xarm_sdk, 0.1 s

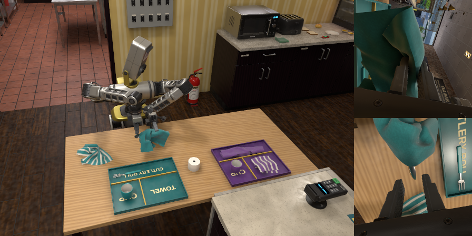R 473 -47 200, 0 0 -100, 100 0 0, 29. L 458 74 152, 100 0 -3, 3 0 100, 15. Base. Camera 1707 -229 1178, -77 26 -58, 29 95 4
right.set_servo_cartesian([472.7, -47.1, 200.3, -179.8, -0.1, 90.0])
right.set_gripper_position(223)
left.set_servo_cartesian([457.5, 73.8, 151.8, 91.9, 0.1, 90.1])
left.set_gripper_position(114)
base.move(0.0, 0.0, 0.0)

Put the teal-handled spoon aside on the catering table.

right.set_servo_cartesian([473.0, -52.1, 185.7, -180.1, 0.1, 90.2])
left.set_servo_cartesian([457.4, 73.8, 151.8, 91.9, 0.1, 90.1])
left.set_gripper_position(72)
